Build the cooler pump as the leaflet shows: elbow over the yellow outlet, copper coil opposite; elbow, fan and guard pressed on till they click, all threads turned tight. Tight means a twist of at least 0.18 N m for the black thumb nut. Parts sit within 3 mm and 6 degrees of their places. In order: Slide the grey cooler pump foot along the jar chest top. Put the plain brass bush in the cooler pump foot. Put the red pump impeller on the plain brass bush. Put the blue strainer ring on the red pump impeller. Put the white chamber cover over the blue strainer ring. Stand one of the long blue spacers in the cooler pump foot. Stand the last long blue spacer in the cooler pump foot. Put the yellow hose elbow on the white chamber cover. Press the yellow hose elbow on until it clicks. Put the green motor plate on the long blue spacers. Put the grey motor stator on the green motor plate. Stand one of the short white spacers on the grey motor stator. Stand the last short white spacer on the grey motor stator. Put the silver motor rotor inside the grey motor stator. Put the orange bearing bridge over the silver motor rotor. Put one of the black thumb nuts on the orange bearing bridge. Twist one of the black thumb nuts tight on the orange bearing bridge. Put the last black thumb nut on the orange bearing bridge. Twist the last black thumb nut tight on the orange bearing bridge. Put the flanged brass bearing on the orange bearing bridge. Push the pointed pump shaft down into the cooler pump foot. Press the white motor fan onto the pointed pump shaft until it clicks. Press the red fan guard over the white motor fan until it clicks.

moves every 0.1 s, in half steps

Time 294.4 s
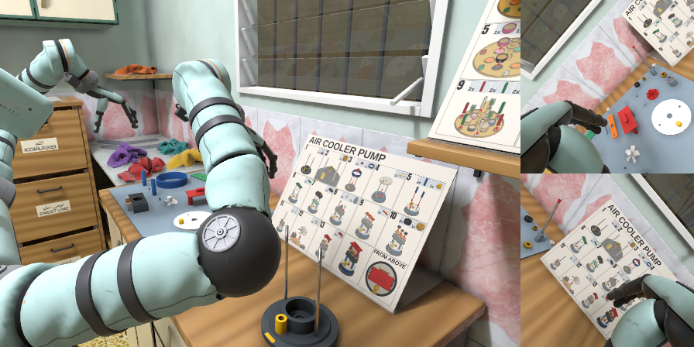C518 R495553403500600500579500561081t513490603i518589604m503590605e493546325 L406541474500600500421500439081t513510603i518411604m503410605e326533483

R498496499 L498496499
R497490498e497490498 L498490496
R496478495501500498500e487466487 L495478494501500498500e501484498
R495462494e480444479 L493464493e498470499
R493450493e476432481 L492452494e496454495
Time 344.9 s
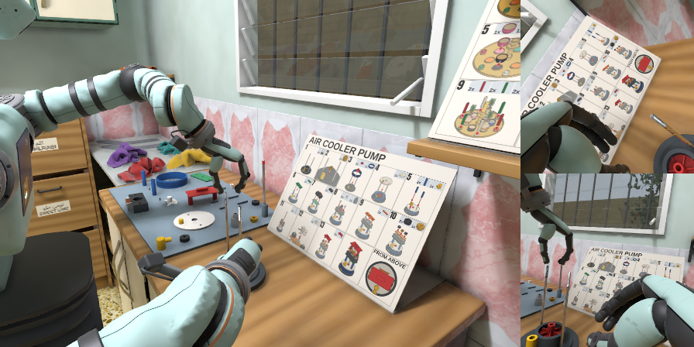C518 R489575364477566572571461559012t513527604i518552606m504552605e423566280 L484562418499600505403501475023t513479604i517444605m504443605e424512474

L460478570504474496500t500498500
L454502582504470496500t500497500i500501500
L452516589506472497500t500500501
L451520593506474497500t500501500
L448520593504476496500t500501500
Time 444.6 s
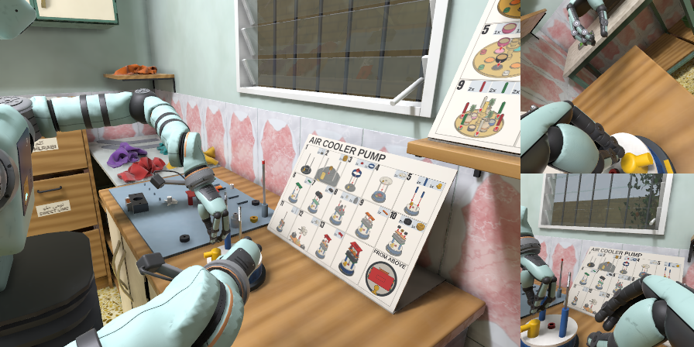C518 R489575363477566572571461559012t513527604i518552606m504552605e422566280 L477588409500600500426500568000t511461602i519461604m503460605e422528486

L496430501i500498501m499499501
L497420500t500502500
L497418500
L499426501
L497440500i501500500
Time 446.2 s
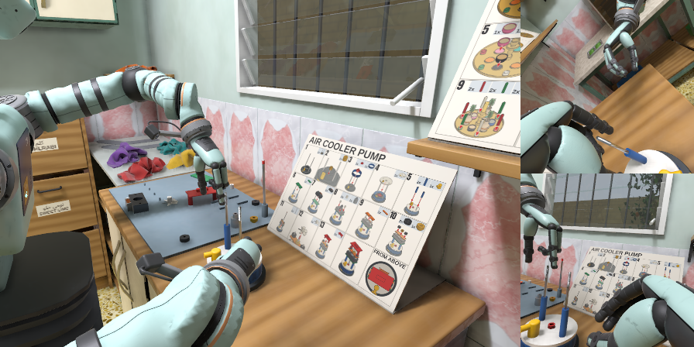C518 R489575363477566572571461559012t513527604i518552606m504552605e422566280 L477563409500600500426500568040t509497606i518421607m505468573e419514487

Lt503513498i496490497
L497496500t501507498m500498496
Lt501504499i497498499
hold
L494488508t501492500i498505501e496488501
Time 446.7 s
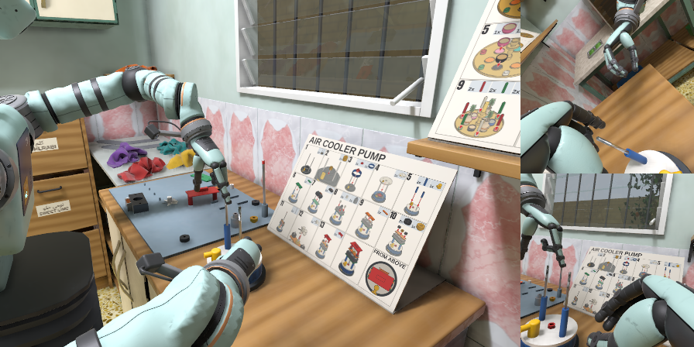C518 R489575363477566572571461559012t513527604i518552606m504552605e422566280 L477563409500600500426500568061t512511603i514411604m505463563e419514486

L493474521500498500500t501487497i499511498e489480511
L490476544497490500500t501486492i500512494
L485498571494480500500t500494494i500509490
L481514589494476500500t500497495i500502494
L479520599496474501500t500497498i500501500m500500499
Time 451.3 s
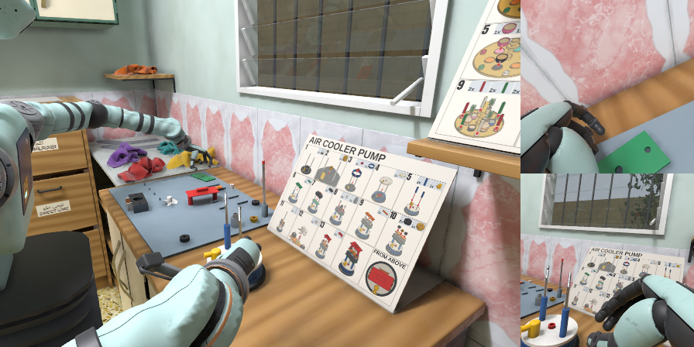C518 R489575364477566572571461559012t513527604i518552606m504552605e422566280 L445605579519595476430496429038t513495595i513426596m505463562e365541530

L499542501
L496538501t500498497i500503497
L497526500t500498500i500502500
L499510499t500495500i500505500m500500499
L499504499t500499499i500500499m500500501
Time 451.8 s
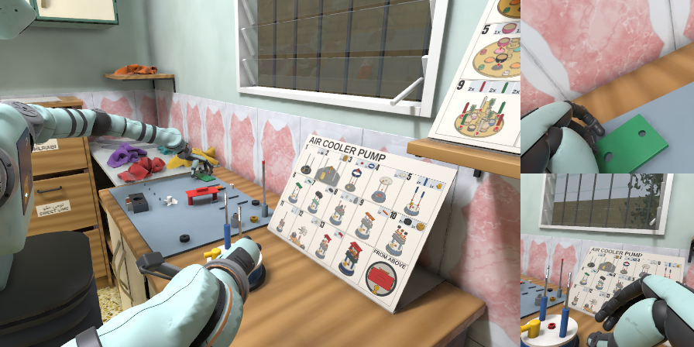C518 R489575364477566572571461559012t513527604i518552606m504552605e422566280 L445613580520595476430497429035t513493594i513429595m505463562e367547529

Lt500498499i500502499m500501500
L497506497t500496500i501506499m500500498
Lt500493500i501508499m500500497
Lt500495499i500506499
Lm500500497
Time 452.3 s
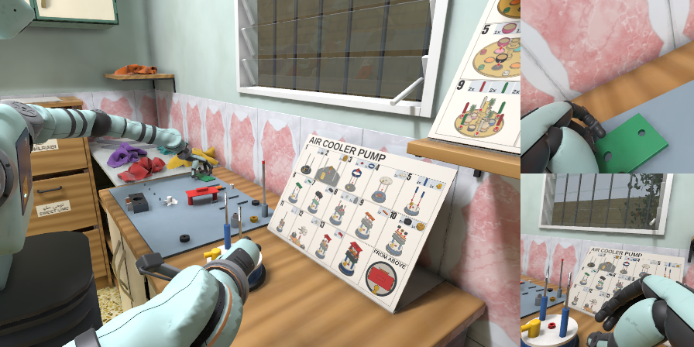C518 R489575363477566572571461559012t513527604i518552606m504552605e422566280 L445614580520595476430497429028t514489593i513434593m505463559e367548529

Lt500499500i500499500
Lt499495497i500503498m500500497
hold
L497500500
Lt500495499i501505499
L497496500
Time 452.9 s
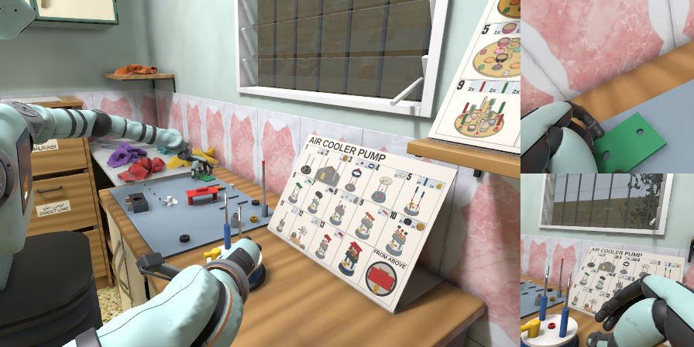C518 R489575364477566572571461559012t513527604i518552606m504552605e422566280 L445614580520595476430497429027t513488591i513433591m505463556e367548529

L497494500
L499490499
L497488497
L497476497t500494499i500506499
L499456496e494466506
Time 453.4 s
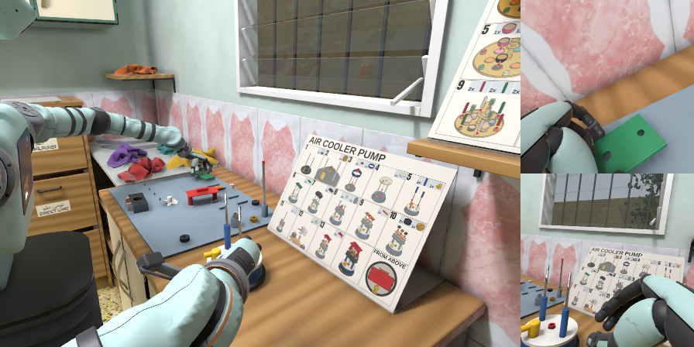C518 R489575364477566572571461559012t513527604i518552606m504552605e422566280 L445611580520595476430497429027t513488591i513434592m505463556e366546529

L503438480t501492499i501508498m500499498
L508426456
L512436429500502500500
L514462408500506500500
L518482398499508501500t500492498m500500499
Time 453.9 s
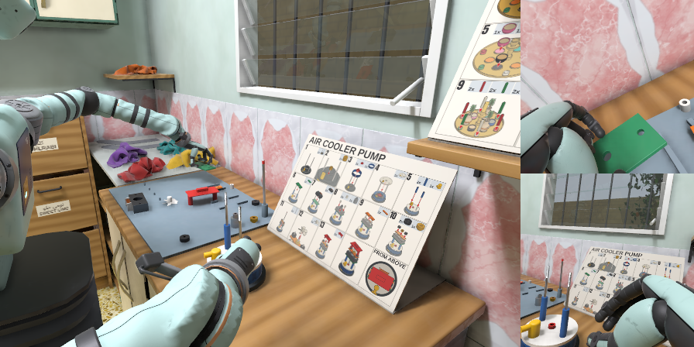C518 R489575364477566572571461559012t513527604i518552606m504552605e422566280 L448597563519595476428498431027t514488591i513434592m505462554e359530531

L520490394499506501500
L520494394500506500500
L520494394499506499500
L518494396497506500500e514488497
L518492396499506501500
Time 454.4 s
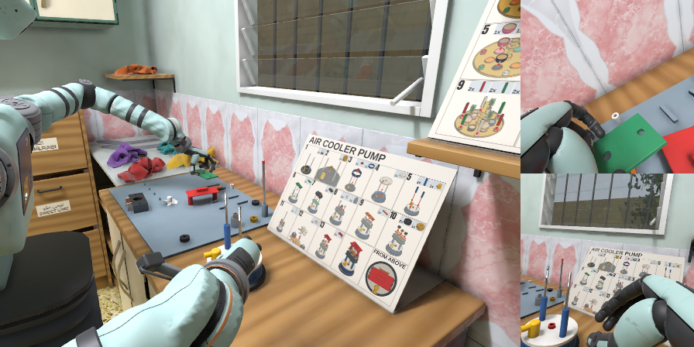C518 R489575364477566572571461559012t513527604i518552606m504552605e422566280 L454596534518595475425497434027t514488591i513434592m505462553e359524530

L517494394
L518496396500504500500
L520494397499506499500
L518494396497506500500
L518494396499506501500e550506491
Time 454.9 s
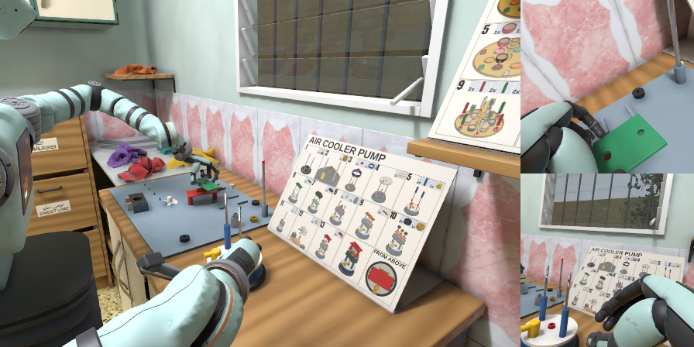C518 R489575364477566572571461559012t513527604i518552606m504552605e422566280 L459595505517595474422497438027t514488591i513434592m505462553e368525529

L518494398500506500500e558504485
L518494398e561506482
L517494397497504500500e567508477
L517494397497506500500e568508472
L518494398500506500500e573508465
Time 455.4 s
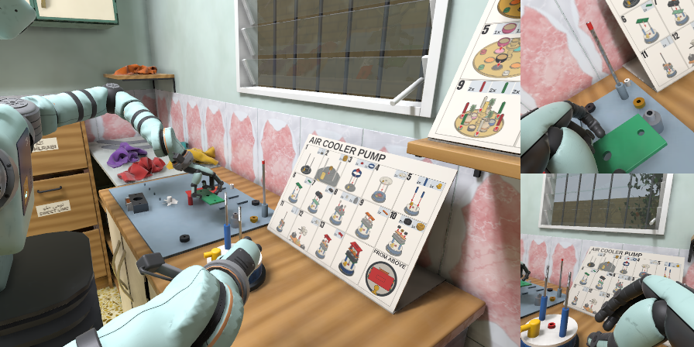C518 R489575363477566572571461559012t513527604i518552606m504552605e422566280 L465594477515595473419496442027t514488591i513434592m505462553e385527524

L517496403500506500500e571508461
L515500412500506500500
L511504431499504499500
L505508451499504499500
L502512465
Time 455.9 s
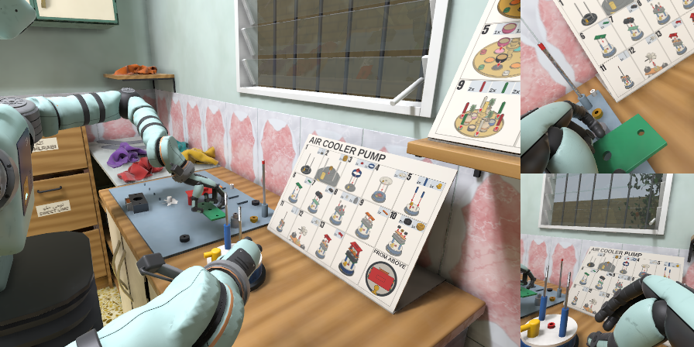C518 R489575363477566572571461559012t513527604i518552606m504552605e422566280 L468596457514595472417496445027t514488591i513434592m505462553e400530514

L502516473
L503520477
L502524482
L499526484
L499528487
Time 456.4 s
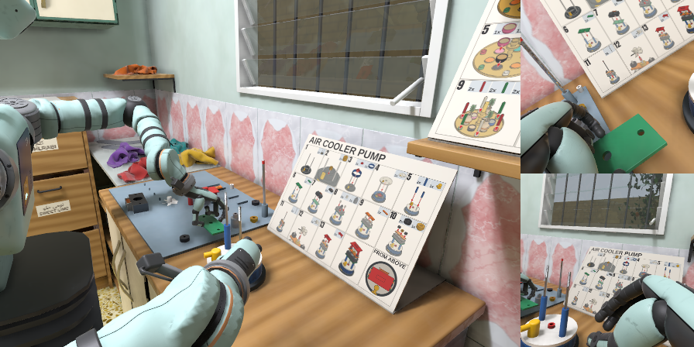C518 R489575363477566572571461559012t513527604i518552606m504552605e422566280 L469604451514595472416496445027t514488591i513434592m505462553e405536510

L499530493
L499530496e509520489
L499532499
L499532499
L497522500
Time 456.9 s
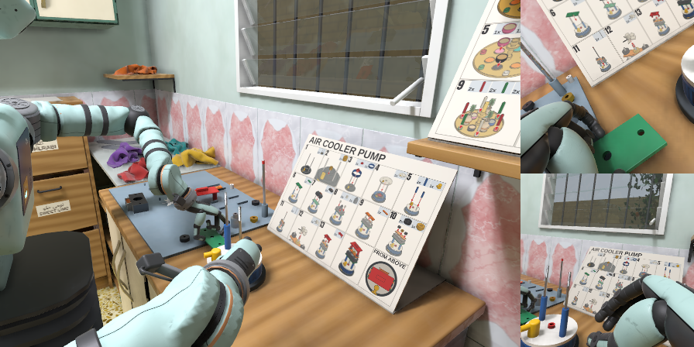C518 R489575363477566572571461559012t513527604i518552606m504552605e422566280 L470613450514595472416496445027t514488591i513434592m505462553e407542508

L496508501t498492499i501509497m500500499
hold
hold
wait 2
Lt501494499i501506498
L497496500t500498500i500502500
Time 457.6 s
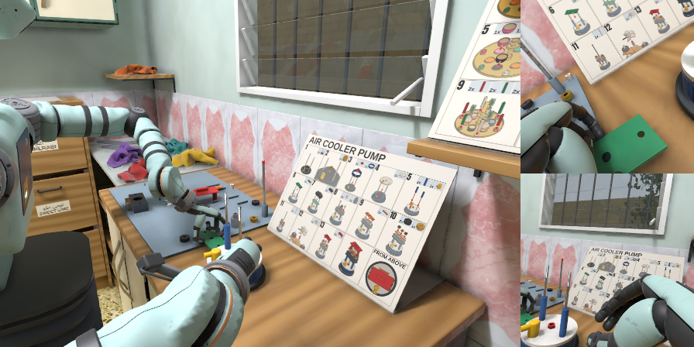C518 R489575363477566572571461559012t513527604i518552606m504552605e422566280 L470614450514595472416496445028t512488592i513434591m505462552e407543508

L497494500t500501500i500499500
Lt500502500i500498500
L499494501t500503500i500497500
L499490501t500505503i500494504m500501503
L499478499t500506505i499492506m500501506
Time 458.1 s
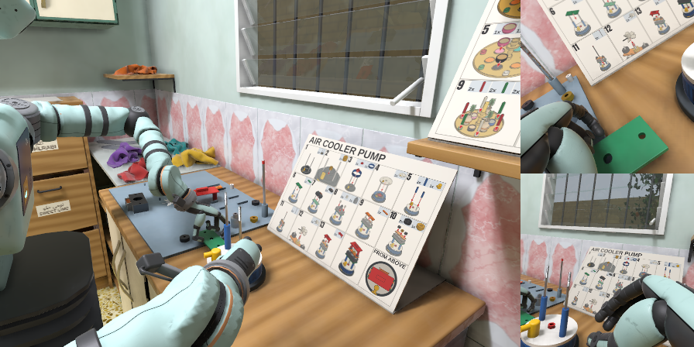C518 R489575363477566572571461559012t513527604i518552606m504552605e422566280 L470613450514595472416496445032t512491592i513431592m505463553e407543508

L500466497503500500500m500502506
L503460492507500501500t501503503m500500505
L506460486511500503500t501501501i500500501m500500504
L509462480514500506500m500499503
L510466479517500506500
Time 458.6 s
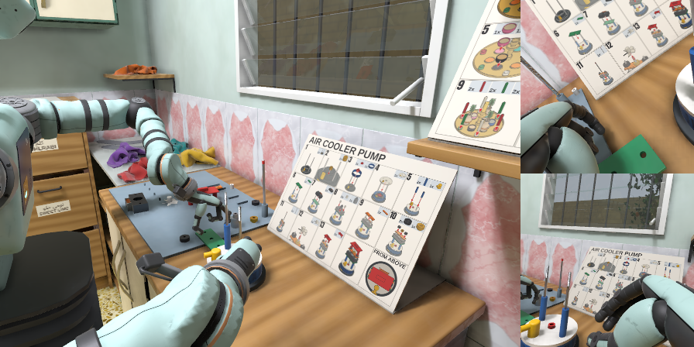C518 R489575363477566572571461559012t513527604i518552606m504552605e422566280 L471604448513597478416499445039t513496597i512425598m505464561e411535504

L506478486e522474473
Lm500500501
hold
hold
hold
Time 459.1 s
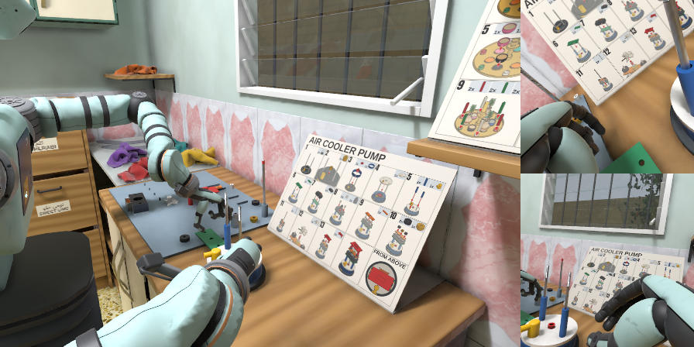C518 R489575364477566572571461559012t513527604i518552606m504552605e422566280 L472601446511598484416500445039t513496597i512425598m505464562e414532501

hold
L499498501
hold
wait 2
Li500499501
Lt500503503i501496504m500499509
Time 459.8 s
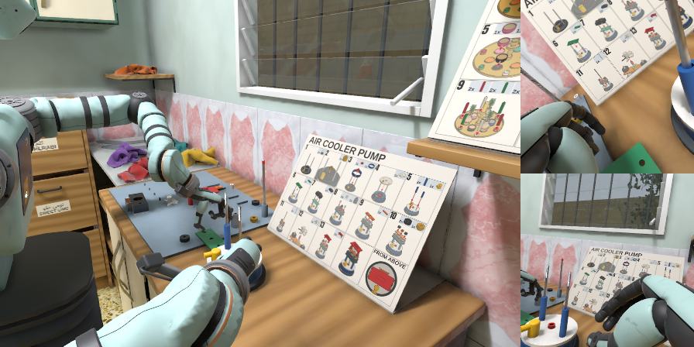C518 R489575363477566572571461559012t513527604i518552606m504552605e422566280 L473601446511598484416500445040t513496597i512424598m505464563e413532501

Lt501508506i503491506m499491526
Lt502512506i504490505m498467539
Lt501511503i504492502m499450532
Lt500505501i503496501m500462517
Lt498503500i502498500m500477502
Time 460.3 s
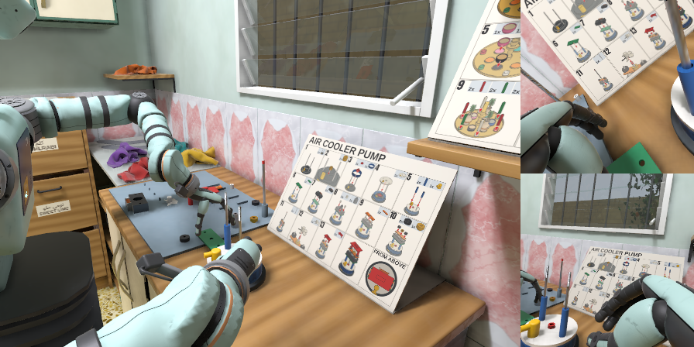C518 R489575363477566572571461559012t513527604i518552606m504552605e422566280 L473601446511598484416500445081t514509603i517411604m504419606e413532501

Lm500489500
Lt499501500
hold
Lt500495501i500504500m500508500
Lt500489502i500509500m500512500
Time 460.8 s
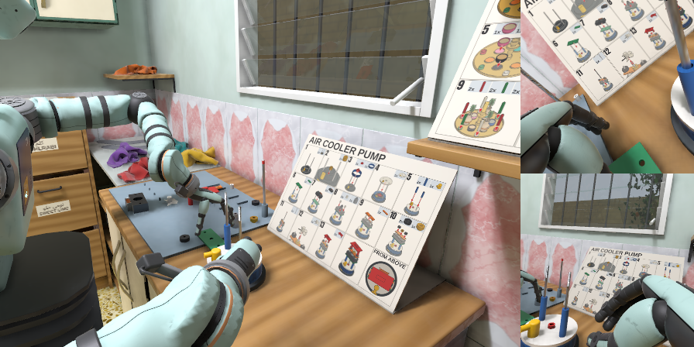C518 R489575363477566572571461559012t513527604i518552606m504552605e422566280 L473601446511598484416500445080t512509604i518418606m504415606e413532501

Lt500487501i500509499
Lm500504500
Lt500494500i500500499m500504500
Lt500505499i500499500m500501499
Lt500501500i500504501m500504500
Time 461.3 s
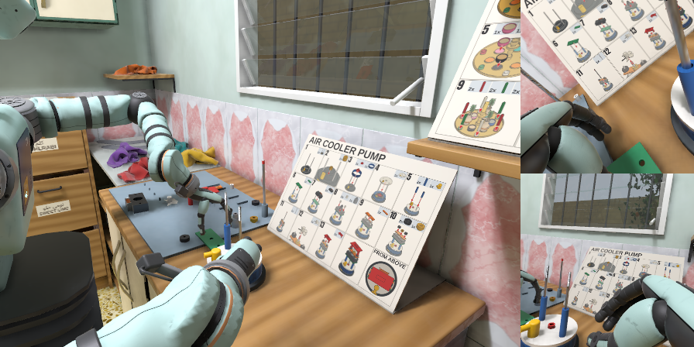C518 R489575363477566572571461559012t513527604i518552606m504552605e422566280 L473601446511598484416500445063t512499605i518424605m504423605e413532501

Lt500502499i500501500m500501500
Lm500501500
hold
Lt500498500
Lt500496500i500503500m500502500
L496504501t500498500i500499500m499500500
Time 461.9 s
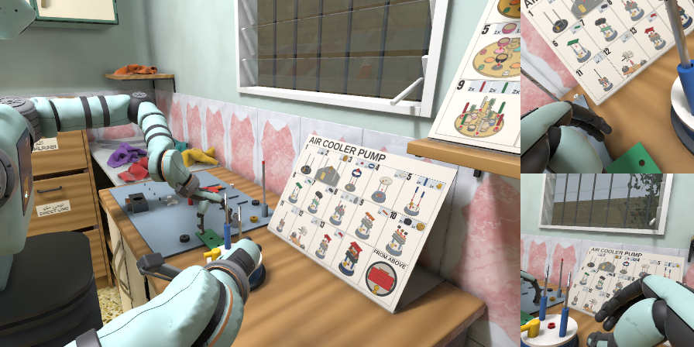C518 R489575363477566572571461559012t513527604i518552606m504552605e422566280 L473601446511598484416500445060t513497605i518426605m504425605e413532501

L496518501t500496500i500503500m500502500
L497528500500502500500t500500499i500498500m500499500
L497532500t500501500i500499500
L494532500500502500500
L494530500500504500500t500501500
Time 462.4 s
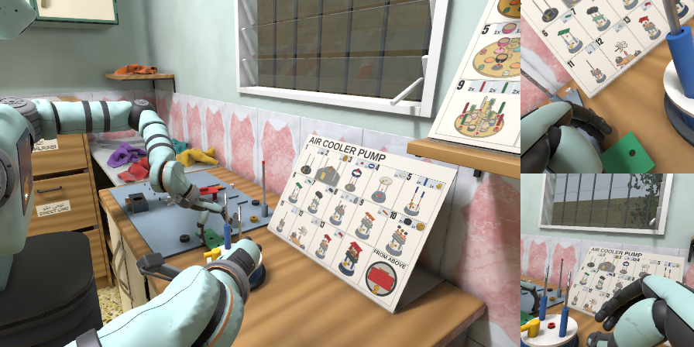C518 R489575363477566572571461559012t513527604i518552606m504552605e422566280 L472609446510598484416500446059t513497604i518425605m503425605e414538500

L497522500
L497508500
hold
hold
Lt500494500i500505500m500505500
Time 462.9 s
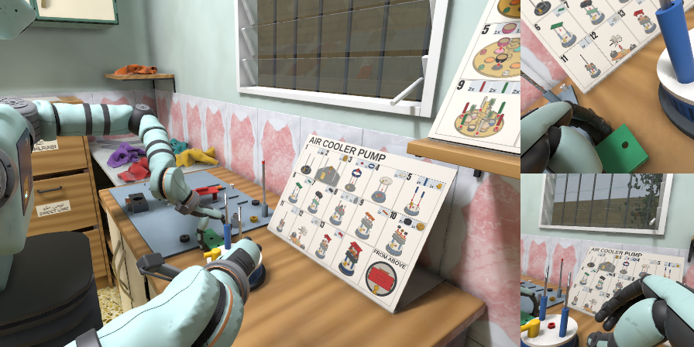C518 R489575363477566572571461559012t513527604i518552606m504552605e422566280 L472612445510598484415500447059t513496604i518425605m503425605e414540500

hold
Li500505500m500505500
Lt500495500i500505500m500505500
Lt500495500i500505500m500505500
Lt500495500i500505500m500505500
Lt500497500i500502500m500501500
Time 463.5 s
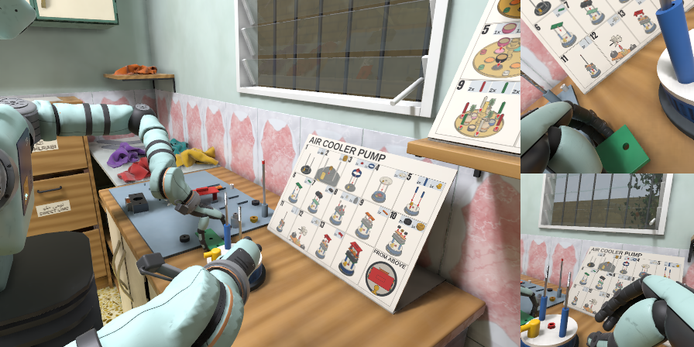C518 R489575363477566572571461559012t513527604i518552606m504552605e422566280 L472612445510598484415500447045t512490604i518433605m503433605e414540500

Lt501490499i500505499m500502499
Lt501484498i500509499m500504499
Lt501483498i500510499m500505499
Lt501482498i499511499m500506499
Lt501483497m500507499
Li499512498
Li500512498
hold
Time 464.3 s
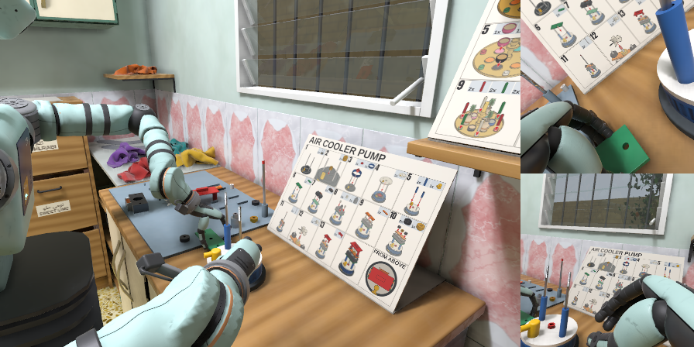C518 R489575363477566572571461559012t513527604i518552606m504552605e422566280 L472612445510598484415500447043t513489604i518434605m503433605e414540500

L499484501
L499458501
L497432500
L497410500e496434504
L500398497e494426503
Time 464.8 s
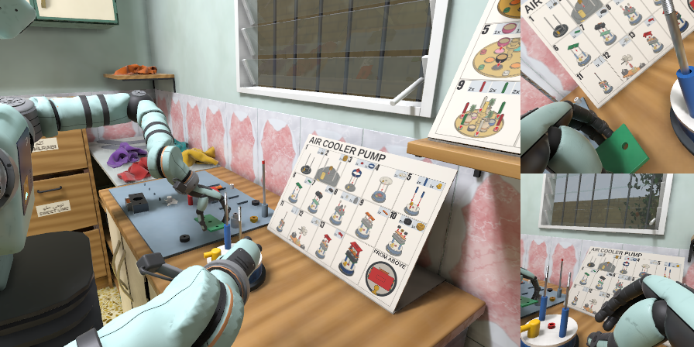C518 R489575363477566572571461559012t513527604i518552606m504552605e422566280 L472596445510598484415500447043t513489604i518434605m503433605e413531502

L502396490e496432496
L504400482e500438486
L510402470500502500500e503438477
L517408461500506500500e509444466
L522414451500508500500e513452459
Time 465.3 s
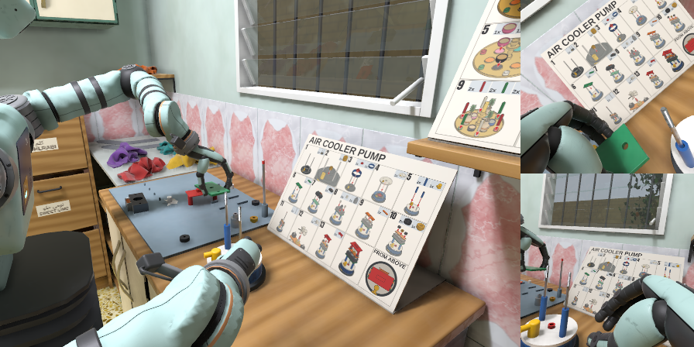C518 R489575363477566572571461559012t513527604i518552606m504552605e422566280 L476570437509598484414500450043t513489604i518434605m503433605e413513497

L522418442500508500500e515460452
L523420441500506500500e518464446
L523422441501506499500
L525422439500508497500
L525424437499508499500
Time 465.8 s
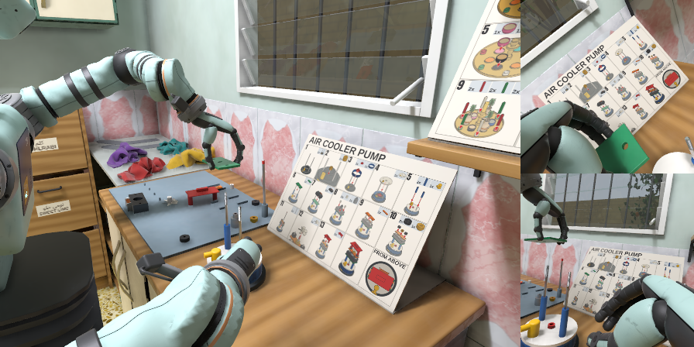C518 R489575363477566572571461559012t513527604i518552606m504552605e422566280 L483549420508598483410500456043t513489604i518434605m503433605e417502482

L523430438500508500500
L522454442499508499500
L519492451499506499500
L513526468
L506548483
